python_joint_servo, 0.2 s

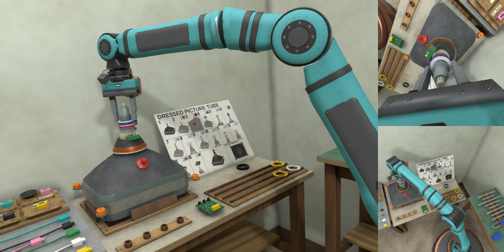R joints -35 21 69 -1 90 69, 721 459 295, 1 0 -100, 55 83 0, 50. Camera -206 680 433, 88 -43 -20, -45 -89 -10
arm.servo_j([-0.611, 0.358, 1.206, -0.009, 1.567, 1.196])
arm.gripper.move(0.050)

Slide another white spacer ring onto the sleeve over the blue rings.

arm.servo_j([-0.611, 0.358, 1.211, -0.009, 1.563, 1.196])
arm.gripper.move(0.065)
